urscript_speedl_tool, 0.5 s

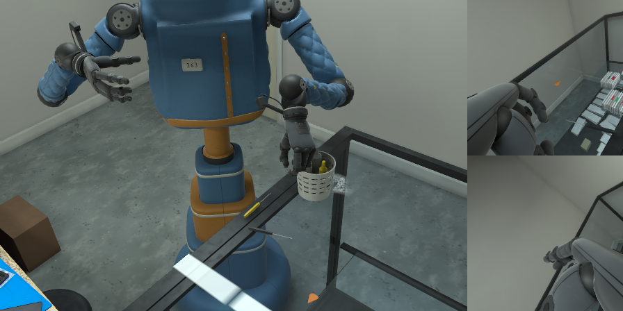R -284 508 1058, 100 2 -7, -7 10 -99, 96, tips 17 -13 122, 29 106 124, 6 107 125, -18 107 121. L 97 787 990, -24 96 -18, -39 7 92, 13, tips 17 -26 108, 26 -67 109, 6 -44 75, -13 -40 66. Camera 1934, -4 59 81, 100 6 0

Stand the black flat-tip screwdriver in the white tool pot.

speedl(in_tool([0.000, 0.000, -0.001, 0.00, 0.00, 0.00]), a=5) # right
rq_move(0) # right
set_thumb([0.000, 0.000, 0.000]) # right
set_index([0.000, 0.000, 0.000]) # right
set_middle([0.000, 0.000, 0.000]) # right
set_ring([0.000, 0.000, 0.000]) # right
speedl(in_tool([0.083, -0.001, 0.091, 0.07, -0.58, 0.42]), a=5) # left
rq_move(219) # left
set_thumb([0.000, 0.000, 0.000]) # left
set_index([0.000, 0.000, 0.000]) # left
set_middle([0.000, 0.000, 0.000]) # left
set_ring([0.000, 0.000, 0.002]) # left
